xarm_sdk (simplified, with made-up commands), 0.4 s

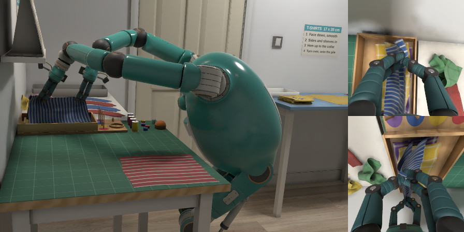R 601 -5 117, 36 5 -93, -32 94 -7, 0, tips 0 -11 142, 12 3 142, -12 -2 145. L 748 33 119, 50 10 -86, 32 -95 8, 0, tips 0 0 144, 12 -10 147, -12 -14 144. Base. Camera 215 1538 412, -1 -98 -22, -100 0 6
right.set_servo_cartesian([601.1, -5.0, 116.6, -175.6, 21.2, -159.4])
right.set_gripper_position(0)
right.move_thumb(0.0, -11.0, 142.3)
right.move_index(11.5, 2.7, 141.7)
right.move_middle(-11.5, -1.8, 145.3)
left.set_servo_cartesian([747.5, 33.4, 119.2, 174.8, -30.2, 21.1])
left.set_gripper_position(0)
left.move_thumb(0.0, 0.4, 143.8)
left.move_index(11.5, -9.7, 147.1)
left.move_middle(-11.5, -13.7, 143.7)
base.move(0.0, 0.0, 0.0)

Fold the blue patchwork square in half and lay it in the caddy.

right.set_servo_cartesian([603.9, -13.8, 139.9, -179.6, 23.9, -160.9])
right.move_thumb(0.0, 6.0, 134.3)
right.move_index(11.5, -2.4, 139.5)
right.move_middle(-11.5, -18.3, 136.2)
left.set_servo_cartesian([752.3, 24.1, 140.9, 179.0, -32.4, 18.9])
left.move_thumb(0.0, -19.7, 130.6)
left.move_index(11.5, 12.7, 136.7)
left.move_middle(-11.5, -5.8, 140.5)
